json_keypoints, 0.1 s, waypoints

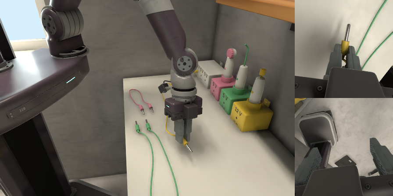R 262 -358 261, 0 0 -100, 0 -100 0, 94. L 496 101 67, 8 -19 -98, -69 -72 8, 13. Base. Camera 584 -338 477, -35 78 -52, 92 38 -4
{"right": {"points": [261.7, -358.5, 381.2, 261.5, -301.3, 261.3, 261.6, -415.3, 261.1]}, "left": {"points": [486.7, 123.6, 184.3, 484.8, 89.4, 68.2, 507.4, 112.6, 65.5]}, "base": [0.0, 0.0, 0.000]}

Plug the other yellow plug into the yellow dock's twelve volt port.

{"right": {"points": [262.3, -357.2, 381.5, 262.2, -300.2, 261.5, 262.3, -414.2, 261.5]}, "left": {"points": [526.3, 159.4, 191.2, 534.3, 136.8, 73.1, 540.2, 155.9, 71.6]}}
